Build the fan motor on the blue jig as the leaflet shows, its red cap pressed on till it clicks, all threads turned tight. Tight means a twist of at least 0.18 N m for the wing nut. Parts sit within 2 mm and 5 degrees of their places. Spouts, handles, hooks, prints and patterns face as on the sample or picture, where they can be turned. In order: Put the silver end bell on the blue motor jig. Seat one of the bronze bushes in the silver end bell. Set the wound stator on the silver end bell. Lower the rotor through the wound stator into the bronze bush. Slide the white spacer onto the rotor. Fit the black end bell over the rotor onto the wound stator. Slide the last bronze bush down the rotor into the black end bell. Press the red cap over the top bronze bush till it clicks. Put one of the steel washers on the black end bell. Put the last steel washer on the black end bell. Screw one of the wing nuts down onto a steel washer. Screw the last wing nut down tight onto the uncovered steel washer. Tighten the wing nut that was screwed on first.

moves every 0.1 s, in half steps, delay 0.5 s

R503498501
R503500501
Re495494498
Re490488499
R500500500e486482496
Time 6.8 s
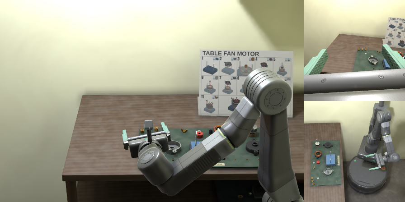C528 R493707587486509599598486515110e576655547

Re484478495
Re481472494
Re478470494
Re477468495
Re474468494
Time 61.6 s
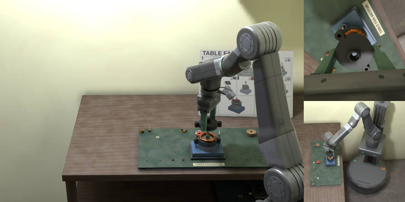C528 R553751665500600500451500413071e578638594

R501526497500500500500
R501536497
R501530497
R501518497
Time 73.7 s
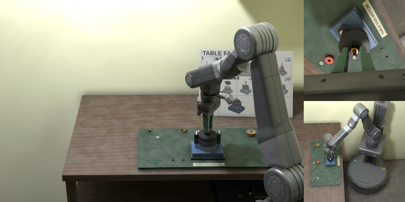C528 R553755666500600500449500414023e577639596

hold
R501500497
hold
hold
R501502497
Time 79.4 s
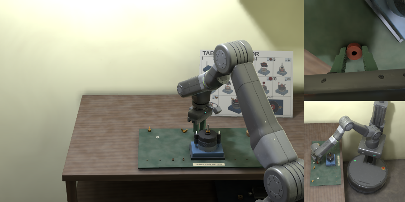C528 R549781696500600500435500424030e566664626

R501480497
R502458492
R505432477500498500500
R507414459500496500500
R507406446500494500500
R509408438500494500500
R510414431500494500500
R512420427498494501500
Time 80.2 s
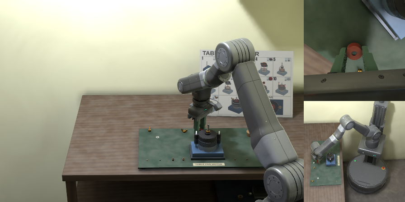C528 R549777696500600500435500424030e567661624

R512434430497494499500
R510450435
R508474448500498500500
R506494460
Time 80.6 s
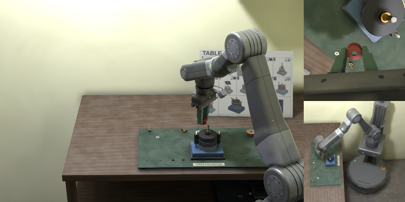C528 R551756684500600501439501421030e572648611

R503510476
R502516487
hold
R501502497
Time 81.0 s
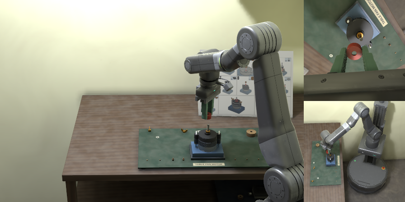C528 R552744671500600500441500419030e579638595

hold
hold
R499512498
R497526499500498500500
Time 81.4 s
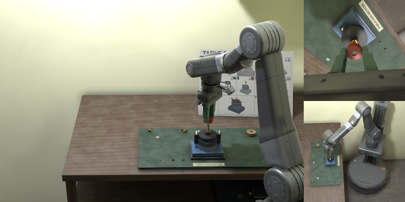C528 R553745665500600500442500419030e580636592

R497528499
R501520497
R502516499
R502516499
R501524497
R501532497
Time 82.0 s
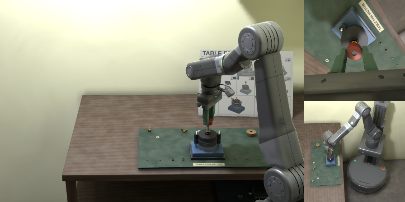C528 R553748665500600500442500418030e579637593

R501528497
R499516498
R501508497
hold
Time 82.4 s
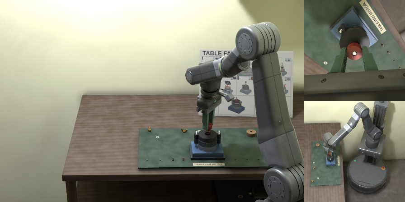C528 R553753666500600500442500418030e578638595

hold
R501500497500500500510
R501500497500500500508
hold
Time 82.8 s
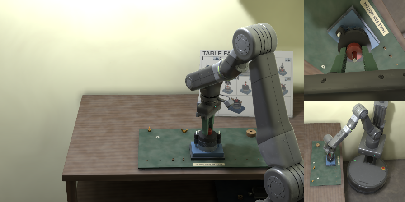C528 R553758666500600500442500418030e576640598

hold
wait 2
R501496497
R501482497
R501470497
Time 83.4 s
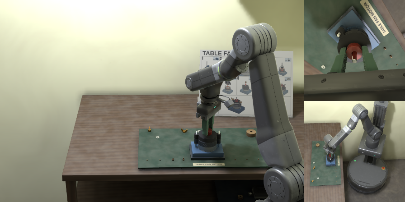C528 R553758666500600500442500418035e576640598

R501474497
hold
hold
R501498497500500500475
hold
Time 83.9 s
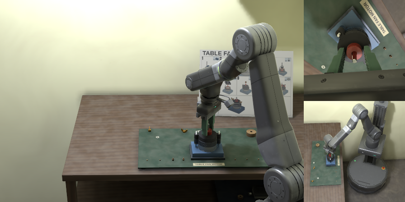C528 R553757666500600500442500418038e576640598

hold
hold
hold
hold
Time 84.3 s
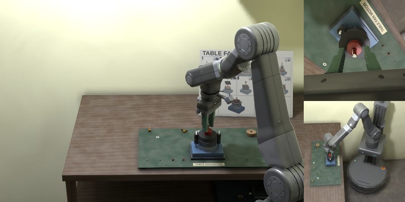C528 R553754666500600500442500418038e577639596

R501500497
R501506497
R501512497
R501514497
R501516497
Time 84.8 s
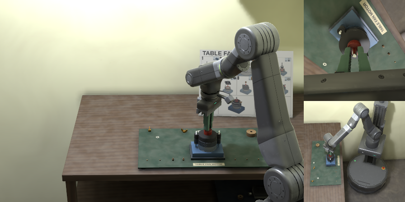C528 R553754666500600500442500418013e577639596

R501520497
R501526497
R501534497
R501538497
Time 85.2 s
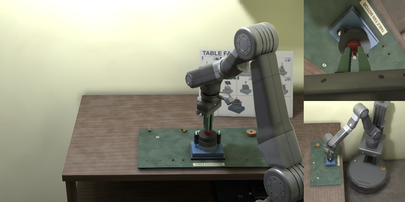C528 R553755665500600500442500418013e577639597

R501540497
hold
hold
R501522497
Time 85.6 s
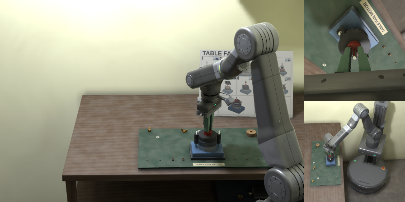C528 R553756665499600501442500418013e577639597

R501502497
R501476497
R500452500
R499448507
R500462521500498500505
R497486545500496500500
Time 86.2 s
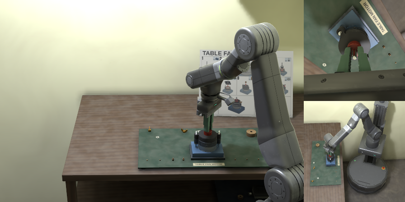C528 R553756665499600501442500418013e577639597

R494510567500494500511
R492532582500492500500
R492548589500490500505
R493558588502490499500
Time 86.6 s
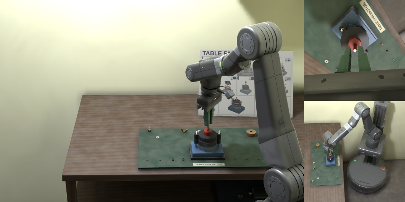C528 R553749666500600500442500418013e579638594

R493564583502488499500
R491568576503488501500
R494572567501490502500
R496566550500492500500
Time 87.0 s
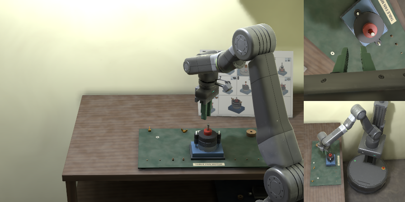C528 R552749680500600500446499416024e576643604

R498556533
R500540516503498501500
R501526506
R500510500
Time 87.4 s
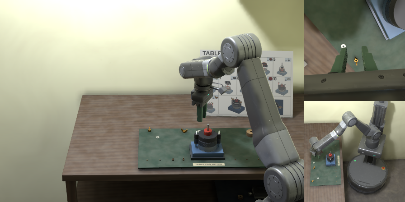C528 R550763698500600500453500412029e570657621

R501502497
hold
hold
R502510499
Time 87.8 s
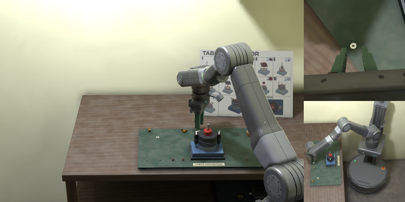C528 R549776707500600499457499410029e567668631

R502520499
R501524497
R501518497
R501516497
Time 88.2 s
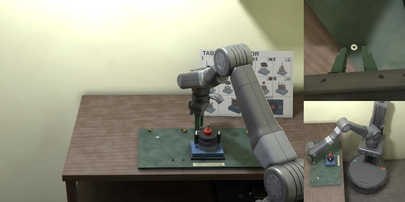C528 R549778707500600500457500410029e567668631

R501514497
R501516497500500500480
hold
hold
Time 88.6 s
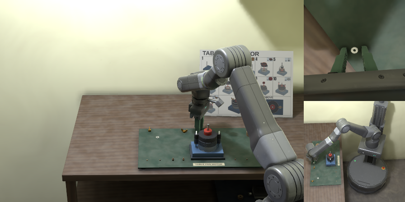C528 R549782707500600500457500410029e566670632

hold
hold
hold
hold
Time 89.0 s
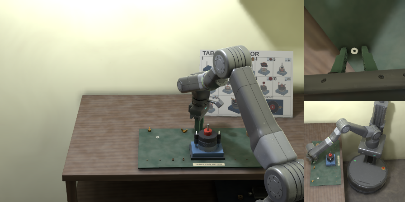C528 R549782707500600500457500410029e566671633

hold
R500508496
R500500496
R502490495
R502476492
R506458481
R511444466
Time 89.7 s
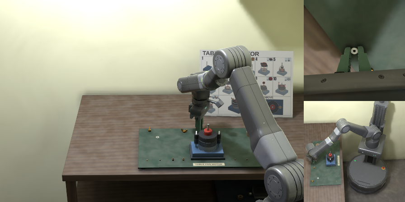C528 R549782708500600500457500410013e566671633

R520436448
R525432434
R528434426
R527438421
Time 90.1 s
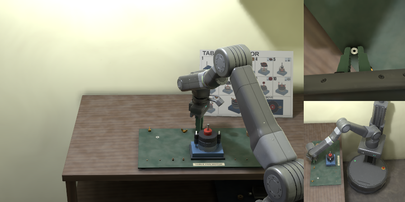C528 R549779707500600500457500410013e567669632

R526442419
R528444418
R528452423
R526460427
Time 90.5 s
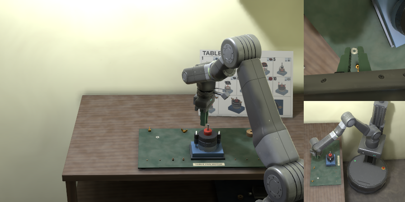C528 R554766695500600501457500410013e571657622

R521474438
R517488452
R510502472
R505508484
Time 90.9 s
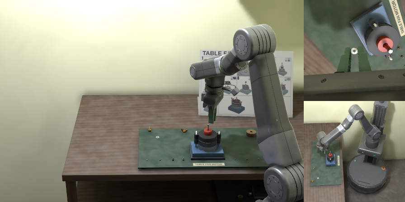C528 R559755680500600501457500410013e578643606

hold
hold
hold
R501514497
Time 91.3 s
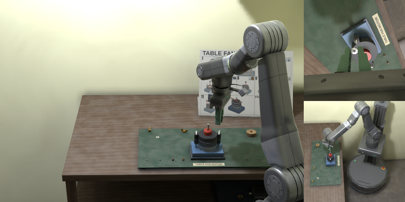C528 R564749666500600500457500410013e583637594

R501528497
R499528498
R499518498
R501508497
R501502497
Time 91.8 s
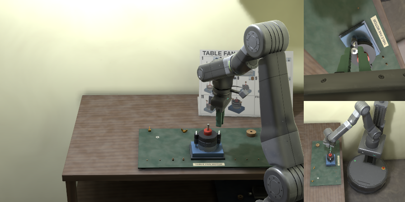C528 R564750665500600500457500410013e583636593

hold
hold
R501502497
R501508497
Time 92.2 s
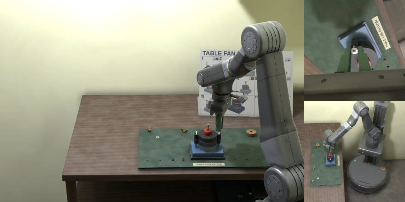C528 R564755665500600500457500410013e582638596

R501512497
R501514497
R501514497
R499510498
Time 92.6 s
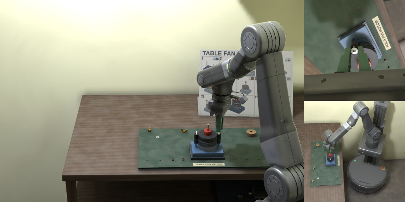C528 R564756665500600500457500410013e581638596

hold
hold
R501500497
hold
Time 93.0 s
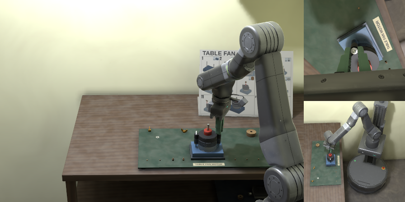C528 R564759665500600500457500410013e581639598

R501500497500500500510
R501500497500500500509
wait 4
R499496498
R499480498
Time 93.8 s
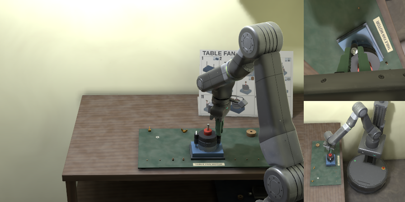C528 R564760665500600500457500410013e580639598

R499460498
R492442502
R480434509
R460444519
R444462526500500500503
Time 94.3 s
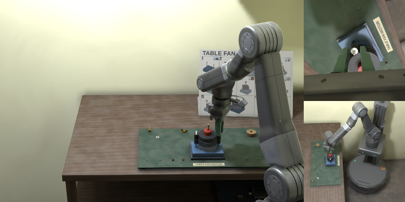C528 R564760665500600500457500410022e580639598

R426486536
R414506543500500500505
R406524545
R408534544
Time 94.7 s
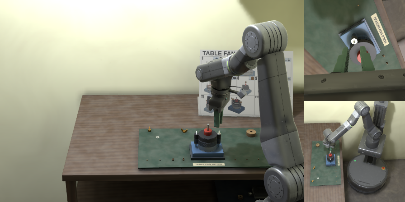C528 R562749667500600500457500410022e582637593

R411542542
R416548542
R417554541
R421560539
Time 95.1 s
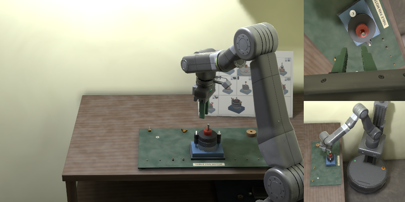C528 R547745674500600500457500410027e575641599

R426564536
R433566532
R447560524
R464554517
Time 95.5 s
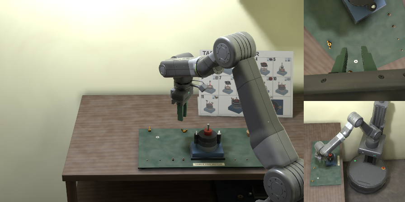C528 R527754684500600500457500410027e562652610

R482538510
R492524502
R499510498
hold
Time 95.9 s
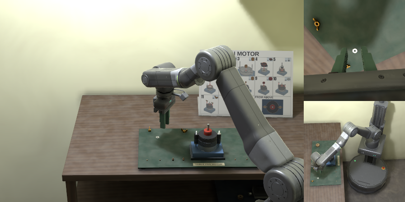C528 R511768693501600499457500410027e550667619

hold
hold
hold
hold
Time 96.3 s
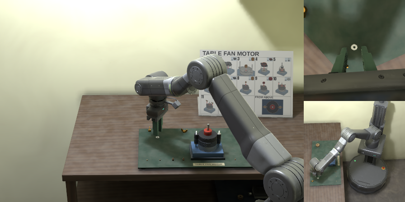C528 R505777695500600500457500410027e545675623

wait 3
R501508497
R501518497
R500522500
R500520500
R501516497
R503512496
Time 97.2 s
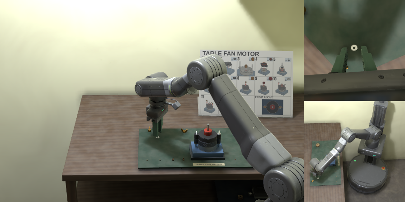C528 R505778695500600500457500410027e545676623

R503514496
R503514496499500498482
hold
hold
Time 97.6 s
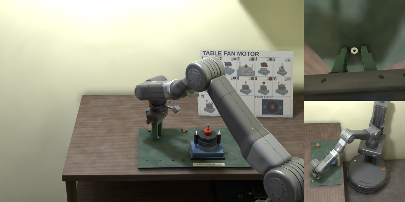C528 R505782696500600500457500410027e544678624

hold
hold
hold
hold
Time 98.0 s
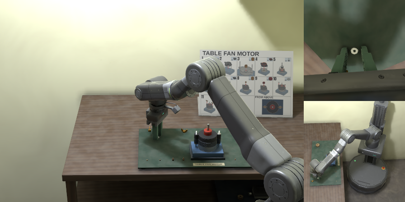C528 R505782696500600500457500410027e544678625

hold
R503506496
R503498496
R503486496
R503474494
R516454484
R531444474
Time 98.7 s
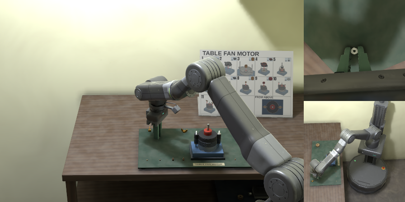C528 R505782696500600500457500410013e544678625

R547434461
R558434452
R564434447
R565438444
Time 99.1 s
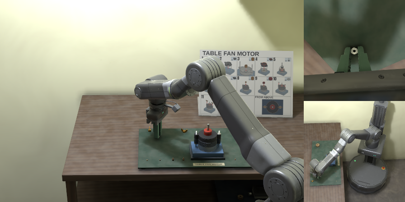C528 R505781695501600500457500410013e544677624

R567442443
R569446442
R567452443
R564460447
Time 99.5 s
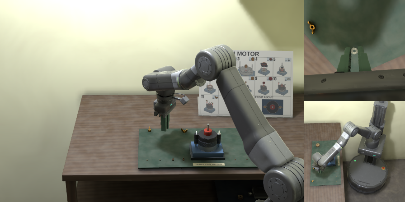C528 R515767688500600500457500410013e552663616

R553474455
R542486464
R526500477
R514508488
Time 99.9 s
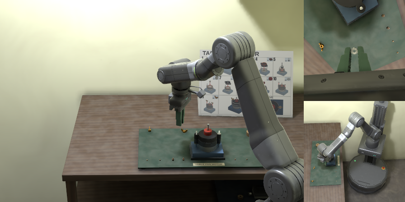C528 R529755676500600500457500410013e564648605

R506506494
hold
hold
hold
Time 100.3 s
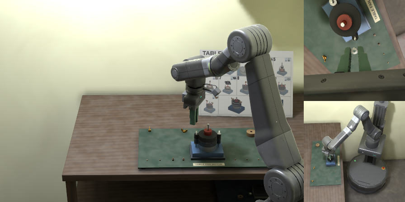C528 R541749667500600500457500410013e573640596

R499514498
R501528497
R501528497
R501518497
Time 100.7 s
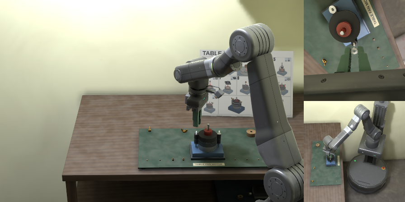C528 R542750665501600500457500410013e573639595

R501508497
R501502497
hold
hold
R503502496501500502500
